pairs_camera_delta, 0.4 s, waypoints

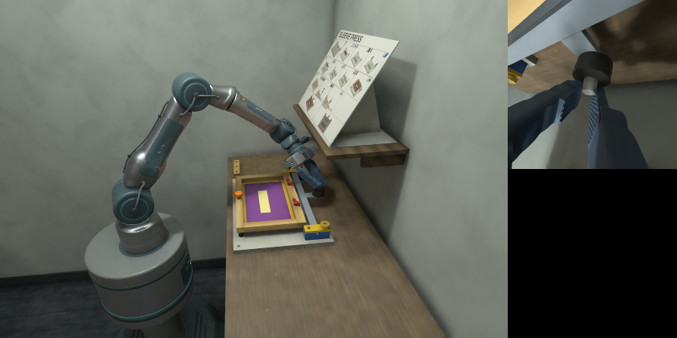R 253 54 1115, 59 80 -9, 65 -41 64, 15. Base. Camera 1491, -6 -88 -48

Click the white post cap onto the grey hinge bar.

position x=-10 y=+13 z=+5 rotation rx=+0.0 ry=+0.1 rz=+0.1 grip=-8 | base forward=+0 left=+0 turn_left=+0.0
